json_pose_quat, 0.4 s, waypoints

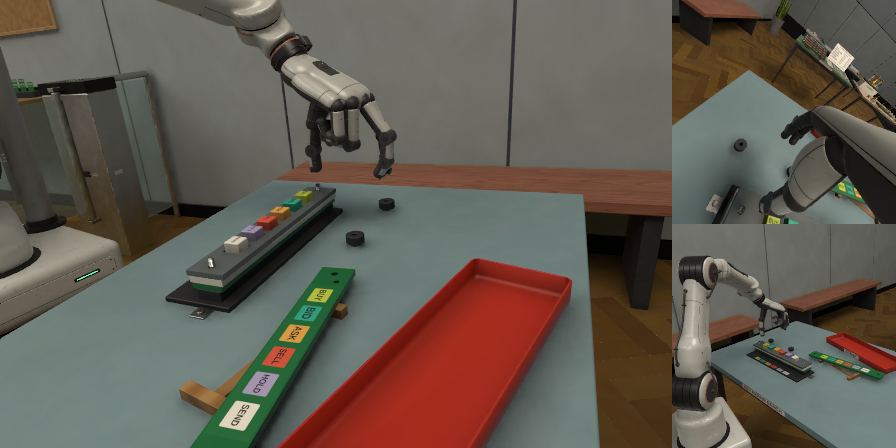R 563 428 962, 0 0 -100, 99 11 0, 112, tips 22 1 177, 34 135 178, 9 133 178, -14 57 94, -31 56 85. Base. Camera 1041 -253 1182, -56 74 -37, 82 57 -9
{"arm": {"position": [0.563, 0.428, 0.962], "rotation": [0.000, -0.666, -0.746, -0.001], "gripper": 0.112, "thumb": [0.022, 0.001, 0.177], "index": [0.034, 0.135, 0.178], "middle": [0.009, 0.133, 0.178], "ring": [-0.014, 0.057, 0.094], "little": [-0.031, 0.056, 0.085]}, "base": [0.000, 0.000, 0.000]}

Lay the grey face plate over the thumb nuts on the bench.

{"arm": {"position": [0.536, 0.339, 0.963], "rotation": [0.001, -0.674, -0.739, 0.000], "gripper": 0.083, "thumb": [0.022, 0.013, 0.177], "index": [0.034, 0.116, 0.178], "middle": [0.009, 0.117, 0.178], "little": [-0.030, 0.056, 0.085]}}
